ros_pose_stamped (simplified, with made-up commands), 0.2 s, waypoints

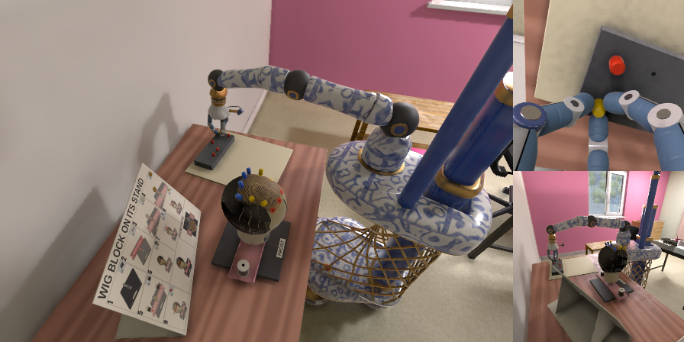R 717 101 53, 5 1 -100, 0 100 1, 10, tips 0 -13 147, 12 7 147, -11 6 147. Base. Camera 48 861 823, 37 -60 -71, -84 -54 2
pose: {position: {x: 0.7166, y: 0.1011, z: 0.0526}, orientation: {x: 0.002, y: 1.000, z: 0.004, w: 0.023}}
gripper: {position: 0.0104}
thumb: {thumb_x: 0.0000, thumb_y: -0.0130, thumb_z: 0.1466}
index: {index_x: 0.0118, index_y: 0.0069, index_z: 0.1470}
middle: {middle_x: -0.0113, middle_y: 0.0063, middle_z: 0.1472}
base: {forward: 0.0000, left: 0.0000, turn_left: 0.000}

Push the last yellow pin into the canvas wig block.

gripper: {position: 0.0000}
thumb: {thumb_x: 0.0000, thumb_y: -0.0100, thumb_z: 0.1466}
index: {index_x: 0.0068, index_y: 0.0039, index_z: 0.1460}
middle: {middle_x: -0.0053, middle_y: 0.0033, middle_z: 0.1462}
base: {forward: 0.0000, left: 0.0001, turn_left: 0.000}
